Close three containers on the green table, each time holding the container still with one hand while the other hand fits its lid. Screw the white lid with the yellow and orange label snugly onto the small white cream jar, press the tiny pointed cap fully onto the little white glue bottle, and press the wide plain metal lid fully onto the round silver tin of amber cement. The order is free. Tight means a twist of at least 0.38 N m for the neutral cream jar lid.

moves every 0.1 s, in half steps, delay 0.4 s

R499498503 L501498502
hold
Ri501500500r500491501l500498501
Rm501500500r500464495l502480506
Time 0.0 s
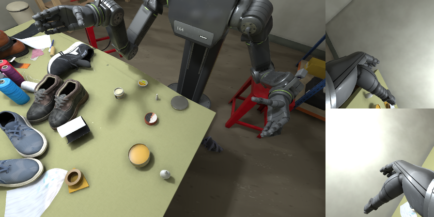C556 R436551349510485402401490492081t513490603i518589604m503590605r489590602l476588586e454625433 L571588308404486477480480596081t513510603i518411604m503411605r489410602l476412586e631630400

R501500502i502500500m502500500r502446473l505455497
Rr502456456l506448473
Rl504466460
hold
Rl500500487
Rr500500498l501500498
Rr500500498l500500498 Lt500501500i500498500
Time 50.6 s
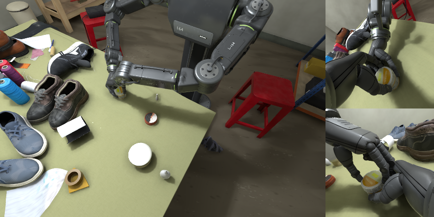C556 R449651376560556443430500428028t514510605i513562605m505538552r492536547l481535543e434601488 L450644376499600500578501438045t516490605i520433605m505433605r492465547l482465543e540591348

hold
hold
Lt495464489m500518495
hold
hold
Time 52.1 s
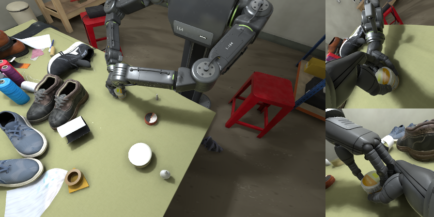C556 R449652376559556442430500429028t515510605i512562605m505538552r492536547l481535543e434601488 L450644376499600500568501427044t515490605i521433605m504433605r492464547l482465543e538592350

hold
hold
hold
L503504501
Lt497478496i498510499m501512497
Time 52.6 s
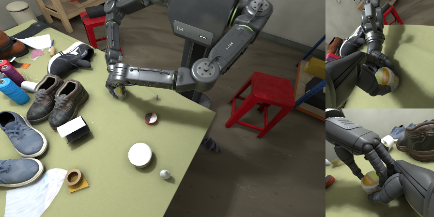C556 R449651376559556442430500429028t516510605i512562605m505538552r492536547l481535543e434601488 L450644376499600500568501427044t513490604i522434605m504433606r492464547l482465543e538592350

Lt499496500i500502500m500502500
Lt500501500i500499500m500499500
Lt500501500i500499500m500498500
R503498501500498500500 Lt499501500i500498500m500498500
Lt499502500i500498500m500498500
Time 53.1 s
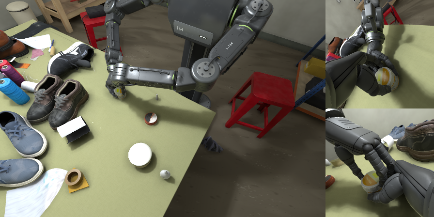C556 R449651376559556442430500429028t516510605i512562605m505538552r492536547l481535543e434601488 L450644376499600500568501427044t513491604i522434605m504433606r492464547l482465543e538592350

Lt499506500i500493500m501493500r500500501l500501502
Lt499508500i499490500m501487500r500503503l500501503
Lt499506500i498492500m502485499r500502505l501502504
Lt500502500i498496500m502486499r500501503l501501504
Lm502486499r500500502l500500503
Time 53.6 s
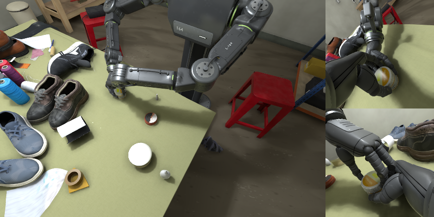C556 R448651376560556443431500428028t513510605i513562605m505538552r492536547l481535543e434601488 L450645376500600500567500426050t514494604i522431605m503431605r492464547l482465543e537592350

Lt500499500m502487499r500500502l500500502
L502496503500492500500
L501486502500470500500m502489500r500500502l500500501
R504498500 L501482502500448500500r500500502l500500501e519476473
L503490501500432500500m501490500
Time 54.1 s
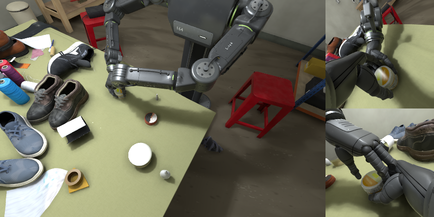C556 R448652376560556443431500428028t513510605i513562605m505537552r492536547l481535543e434600488 L450644376500600500567500426066t513500604i520422606m505423605r492466552l482467548e538592350

L501500502501434502500r500500502
L500504500501452502500m498494499r500500501
Lm496495499
Lm495496499
Lm495497499
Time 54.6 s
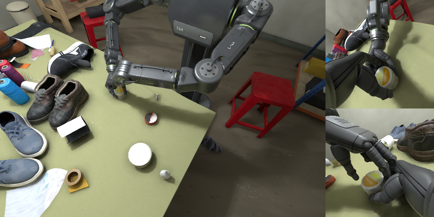C556 R448651376560556443431501428028t513510605i513562605m505538552r492536547l481535543e434600487 L451643376501600499581499442068t513500604i520422606m510417606r492466555l482467549e540590347

Li499499499m494497499
Lm494497499
Lm494497499
Lt500499500i499501500m493497499
Lt500494500i500507500m496505500
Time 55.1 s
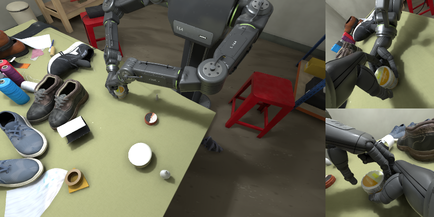C556 R448651377561556443431501427028t513510605i513562605m505538553r492536547l481535543e433599487 L451644376500600500591500459067t513500604i521423606m510418605r492466555l482467549e542589345

Lt500488500i500513500m498511500
Lt500488500i500513500m498513500
Lt500489500i500502500m499512500
Lt500501500i500498500m499512500
Lt500493500i499504500m500502500
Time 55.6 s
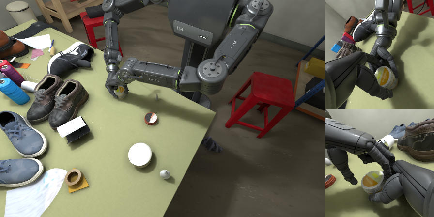C556 R448651377561556444431501427028t513510605i513562605m505538553r492536547l481535543e433599487 L451644376500600500591500459063t513498604i520425605m507421605r492466555l482467549e542589345

Lt501480497i499512499m499507498r500500498l501500499
Lt502467492i499517498m499512496l501500498
L503500501500508500500t502466491i499517497m499515496r500500497
L503502501500520500500t503466491i498519497m499517496l500500498
L503504501500536500500r500500498l500500498
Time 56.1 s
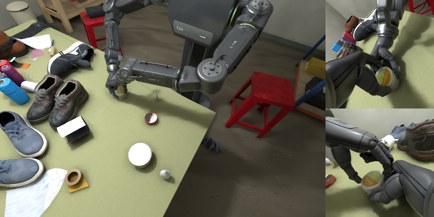C556 R449651376560556443431501428028t513510605i513562605m505538553r492536547l481535543e434600487 L450644376500600500591500459048t513492605i520430605m506432606r492466555l482467549e542588345

L503504501500552500500r500500498
L503502501500558500500r500500498l500500498
L503502501500556500500
L504502502501542502500t496467490i499520496r500500498l500499498
L504502502501526502500
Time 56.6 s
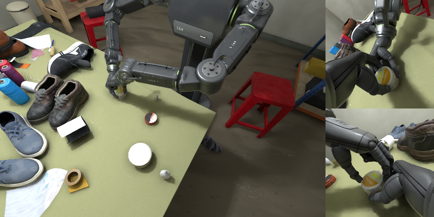C556 R449651376560556443431501428028t513510605i513562605m505538553r492536547l481535543e434600487 L450644376500600500588500452045t514489605i520431605m505432605r492466552l482467547e541589346

Lt492467490r500499498l500499498
hold
Lt491467490l500499499
hold
Lt490467490m502515496r500499499
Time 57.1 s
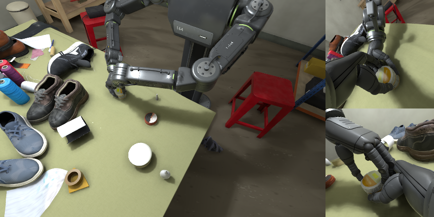C556 R449652376559556442430500428028t515510605i513562605m505538553r492536547l481535543e435601488 L450644376500600500570500429044t519489605i519431605m503433605r492467550l482466544e538591350

hold
hold
Lt491466490i500519497r499499499
hold
hold
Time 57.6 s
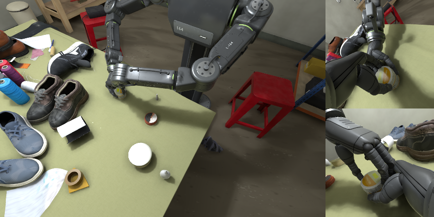C556 R449652376559556442430500429028t516509605i512562605m505538553r492536547l481535543e435601488 L450644376499600500568501427044t517489605i519432605m503433605r492465548l482465543e538592350

Lt491467490
hold
hold
hold
hold
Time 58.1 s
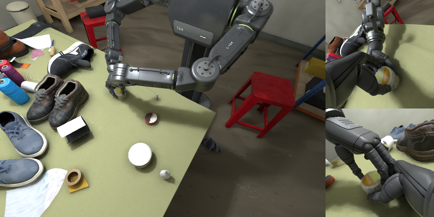C556 R448652376559556442430500429028t516509605i512561605m505538553r492536547l481535543e435601488 L450644376499600500568501427044t514489604i519432605m504433605r491464547l482465543e538591350

hold
hold
hold
hold
hold
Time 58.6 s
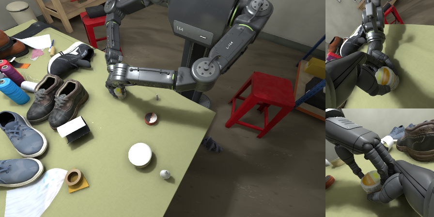C556 R448652376559556442430500429028t517509605i512561605m505538553r492536547l481535543e435601488 L450644376499600500568501427044t512489604i519432605m504433605r491464547l482465543e538591350

Lt495476495i500513499m501512497
Lt498493500i500504500m501504500
Lt500501500i500499500m500499500
Lt499501500i500499500
Lt498501500i500498500m500498500
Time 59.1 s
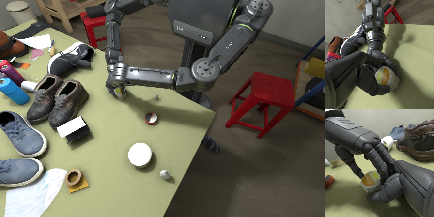C556 R448652376559556442430500429028t517509605i512561605m505538553r492536547l481535543e435601488 L450644376499600500568501427044t512489604i519432605m504433605r491464547l482465543e538591350

Lt498502500i500498500m500498500
L503500501500502500500t499507499i500494500m500494500r500500501l500500501
L503498501t500509500i500490500m501488500r500501503l500502502
Lt500507500i500493500m502487499l501502505
Lt500503500i500498500m502487499r500501505l500501503
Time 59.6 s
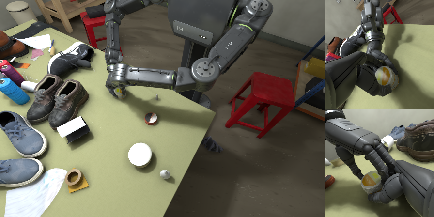C556 R448652376559556442430500428028t514510605i513562605m505538553r492536547l481535543e434601488 L450644376499600500568501426050t513492605i519429605m504430605r491464547l482465543e538592350

L504496502500496500500m502489499l500500502
L501488502499474498500t500499500m502491499r500500503l500500501
L501482502499452498500m502491500l500500501e516476475
L501488502500434500500r500500502l500500501e520472470
L501500502501432502500l500500501e516474475
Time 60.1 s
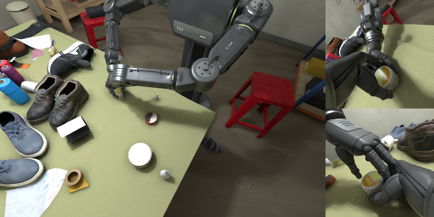C556 R448651376560556443431500428028t514510605i513562605m505537552r492536547l481535543e434600488 L450644376499600500567501426067t512501604i519420606m505422605r491465550l482467546e538592350

L500504500502448503500m497495499l501500501
Lm495496499r500500501l501500501
Lm495496499
Lm495496499r500501501l500500501
Li500499499m494496499
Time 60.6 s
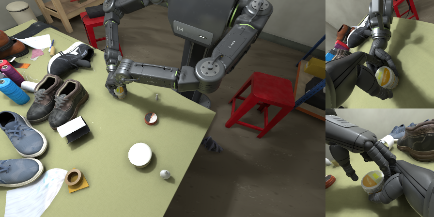C556 R448651376560556443431501428028t513510605i513562605m505538552r492536547l481535543e433600487 L451643376501600499585499447067t512500604i520422606m511418605r491466554l481466548e541588346

Lm494496500
Li500498499m495496500
Li500498500m495496500
Lt501497500i500505500m496501500l501501501
Lt501491500i500511500m497508500
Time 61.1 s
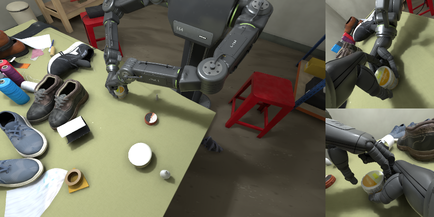C556 R448651377561556443431501427028t513510605i513562605m505538553r492536547l481535543e433599487 L451644376499600500591501458066t512500604i520423606m509419605r491466555l482467549e542587345

Lt500488500i500513500m498512500
Lt500488500i500513500m498512500
Lt500489500i500499500m499512500
Lt500499500i499501500m499503500
Lt500486498i499507499m499505498r500499498l500500499
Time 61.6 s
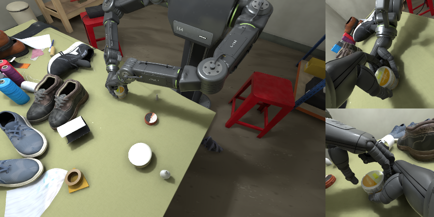C556 R448651377561556444431501427028t513510605i513562605m505538553r492536547l481535543e433599487 L450644376499600500591501458063t512498604i520425605m507421605r491467556l482467550e542587345

Lt501474495i498515498m499511496r500500497l500500498
L503500501500502500500t502466491i498518497m499515495
L503502501500512500500r500500498l501500498
L503504501500528500500t502466491i498519497m500516496r500500498l501500498
L500504500500544500500r500500498
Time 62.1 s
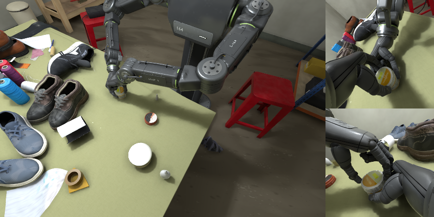C556 R449651376560556443431501428028t513510605i513562605m505538553r492536547l481535543e434600487 L450644376500600500591501459048t513492605i520431605m506431606r491466556l482467550e541587345

L500502500500556500500t500467491i498520496r500500498l500500498
L503502501500556500500
L504502502500550500500t497466490i499520496r500500498l500500498
L504504502501536502500
Lt493467490r500499498l500499498
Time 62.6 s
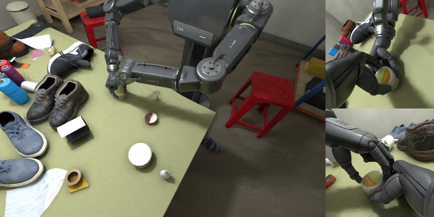C556 R449651376560556443431500428028t513510605i513562605m505538553r492536547l481535543e434600487 L450644376500600500586500449045t515490605i520432605m505432605r492467552l483467547e541588346

hold
Lt491467490r500499498
L504502502
Lt489467490r500499499l500499499
hold
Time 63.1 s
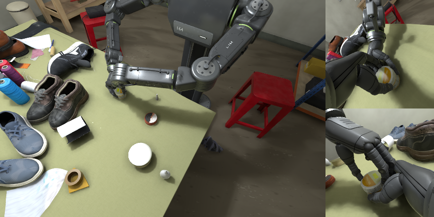C556 R449652376559556442430500428028t515510605i512562605m505538553r492536547l481535543e435601488 L450644376500600500569501427044t519489604i519432605m504434605r492467549l482467545e537591350

hold
Lt489467490i500520496r500499499
hold
hold
hold
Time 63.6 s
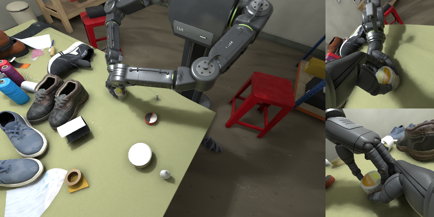C556 R449652376559556442430500429028t516509605i512561605m505538553r492536547l481535543e435601488 L450644376500600501568501427044t517490604i519432605m504434605r492465548l482466543e537591350

Lt490466490i499519497m502515496
hold
hold
hold
hold
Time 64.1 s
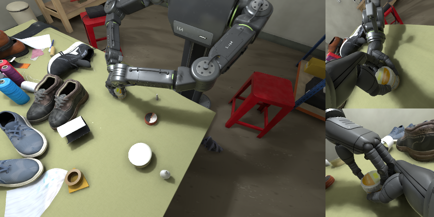C556 R448652376559556442430500429028t517509605i512561605m505538553r492536547l481535543e435602488 L450644376500600501568501427044t514490604i520432605m504433605r492464547l482465543e537591350

hold
hold
hold
hold
Lt496481497i499510499m501509499
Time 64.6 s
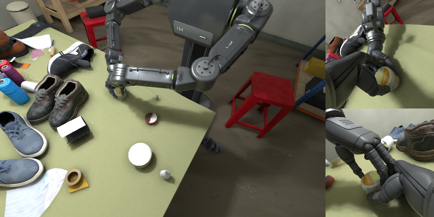C556 R448651376559556442430500429028t518509605i512561605m505538553r492536547l481535543e435602488 L450644376500600501568501427044t512490604i521433605m504433605r492464547l482465543e537591350

Lt500498500i500501500m500501500
Lt500501500i500499500m500499500
Lt499501500i500499500m500498500
Lt498501500i500498500m500498500
Lt498502500i500498500m500498500
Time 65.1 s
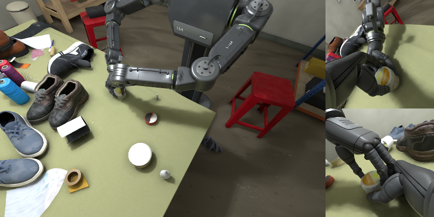C556 R448651376559556442430500429028t518509605i512561605m505538553r492536547l481535543e435602488 L450644376499600501568501427045t511490604i521432605m504433605r492464547l482465543e537591350

Lt499508500i500493500m501492500r500501502l500501502
Lt500509500i500491500m501489500r500502505l500501505
Lt501506500i499494500m502488500r500501504l500500504
Lt501502500m502489500l500500502
L501494502499488498500t501499500m502490499r500500502l500500501
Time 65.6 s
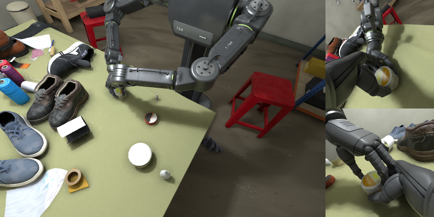C556 R448651376560556443431500428028t514510605i513562605m505538553r492536547l481535543e434601488 L450644376500600501567501426051t512493604i521429605m504430605r492464547l482465543e537591350

L501486502499468498500m501490499l500500501
L501484502499446498500e519472473
L501492502500432500500r500500502l500500501
L501502502501434502500r500500503l501501502
L500504500502454503500m498494500l501501502
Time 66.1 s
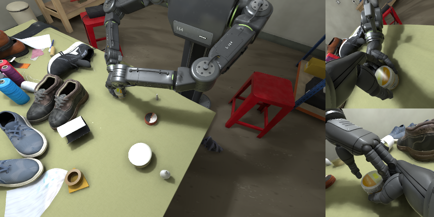C556 R448651376560556443431500428028t514510605i513562605m505537552r492536547l481535543e434600488 L450644376500600501568501426066t512500604i520422606m505422605r492466551l481466547e537591350

Lm497494500
Lm496494500
Lm495495499
hold
Li500499499m494496499
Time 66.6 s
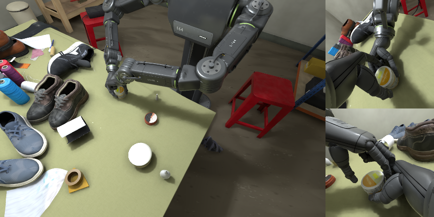C556 R448651377561556443431501427028t513510605i513562605m505538553r492536547l481535543e433599487 L450644376500600500589500455066t513500604i520422606m509419605r492466555l482467549e541587345

hold
Lt500499500i500499499m494497499
Lt500493500i500505500m497505500
Lt500488500i500511500m497511500
Lt500488500i500514500m498512500
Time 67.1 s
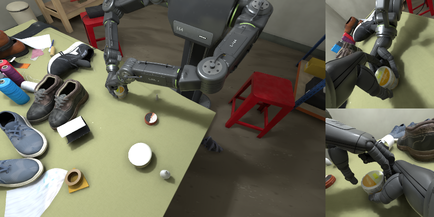C556 R448651377561556443431501427028t513510605i513562605m505538553r492536547l481535543e433599487 L450644376499600500591501458066t513500604i520423606m508419605r492466555l482467550e542587345

Lt500489500i500513500m498512500
Lt500502500i499500500m499512500
Lt500491499i499503500m499502499
Lt501477496i498509499m499506498r500500498l500500498
Lt502464491i498516498m499511496
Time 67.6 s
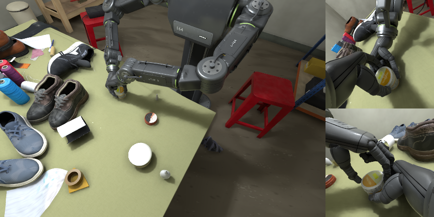C556 R448651376561556443431501427028t513510605i513562605m505538553r492536547l481535543e433600487 L450644376499600500591501458049t513491605i520431605m506429605r492466555l482467550e541587345

L502500499500508500500i498517497m499513496r500500497l501500498
L502502499500520500500t503465491i498519497m500516496l501500498
L500504500500538500500r500500498
L503504501500552500500t502466490r500500498l500500498
L503504501500558500500t500465490r500500498l500500498
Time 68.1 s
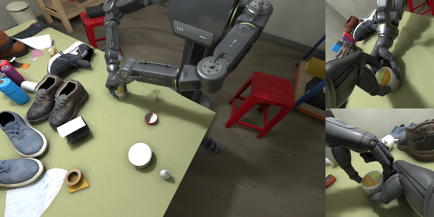C556 R449651376560556443431501428028t513510605i513562605m505538553r492536547l481535543e434600487 L450644376500600500591500459046t513490604i520432605m505432605r492466554l482467548e541587345

L504504502500556500500
L504502502500542500500t495466490i499520496r500500498l500500498
hold
Lt492466490i500521496r499500498l500499499
hold
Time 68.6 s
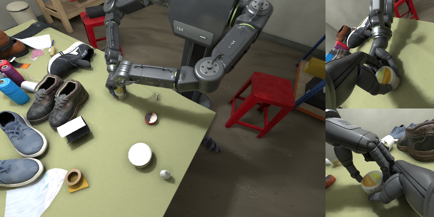C556 R449651376560556443431500428028t514510605i513562605m505538553r492536547l481535543e434601488 L450644376500600500580500439045t518490605i519432605m505433605r492466551l483467546e539589347

hold
Lt490466490r500499499l500499499
hold
hold
Lt490466490i501520496r500499499
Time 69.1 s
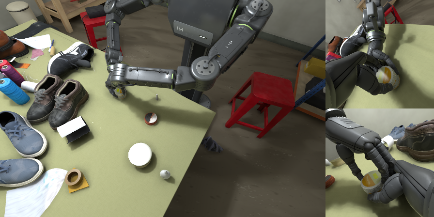C556 R449652376559556442430500429028t516509605i512561605m505538553r492536547l481535543e435601488 L450644376500600500568500427044t518489604i518431605m504434605r492466549l482466544e537590350

hold
Lt489466489r500499499
hold
hold
hold
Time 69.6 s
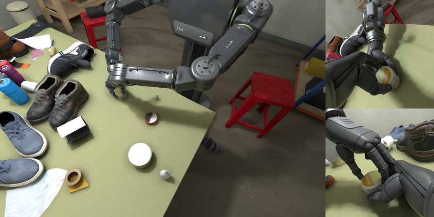C556 R449652376559556442430500429028t516509605i512561605m505538553r492536547l481535543e435602488 L450644376500600500568500427044t517489605i519431605m504433605r492465548l482465543e537590350

hold
hold
Lt492466490i498518497m502515496r500499500
hold
hold
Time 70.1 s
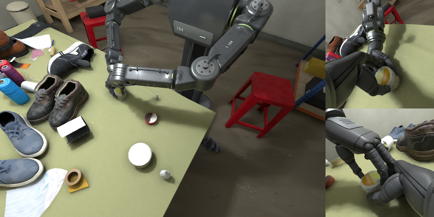C556 R448652376559556442430500429028t518509605i512561605m505538553r492536547l481535543e435602488 L450644376500600500568500427044t513490604i521432605m504433605r492464547l482465543e537590350

hold
hold
Lt495467491
Lt496484497i499509499m501507498
Lt501500500i500499500m500500501
